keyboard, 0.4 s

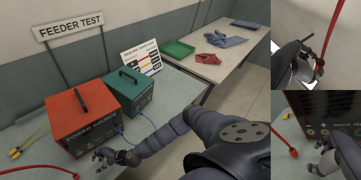R -196 713 178, -64 65 -41, -52 2 85, 27, tips 15 18 124, 15 76 126, 6 43 74, -10 40 66, -21 39 59. L -286 -270 107, -66 -73 15, -23 0 -97, 10, tips 18 -29 124, 18 -64 125, 7 -45 63, -10 -43 56, -22 -41 51. Base. Head -31 46. Camera 793, 0 72 70, 100 0 0

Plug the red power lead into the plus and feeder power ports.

R> a43 f22 s8 k4 j1 L> x10
